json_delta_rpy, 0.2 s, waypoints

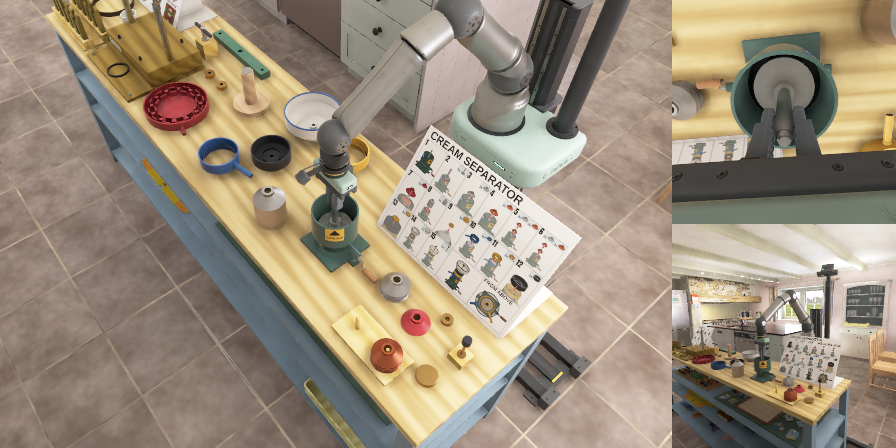R 612 -29 982, -1 0 -100, -1 -100 0, 17. Base. Camera 1159 660 2049, -38 -47 -80, -78 62 0

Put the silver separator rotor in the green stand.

{"arm": {"position": {"x": 0.0, "y": 0.0, "z": -4.3}, "grip": 0.00}, "base": {"forward": 0.1, "left": -0.2, "turn_left": 0.0}}
